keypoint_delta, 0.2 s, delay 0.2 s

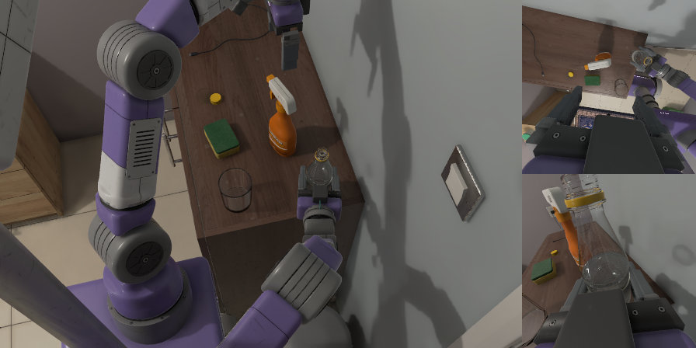R 108 1112 649, 6 23 97, 100 0 -6, 62. L 23 790 753, 0 100 0, 23 0 -97, 94. Camera 1204, -2 86 50, 100 2 0

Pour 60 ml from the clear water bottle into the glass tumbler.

R499488500506502499496499500
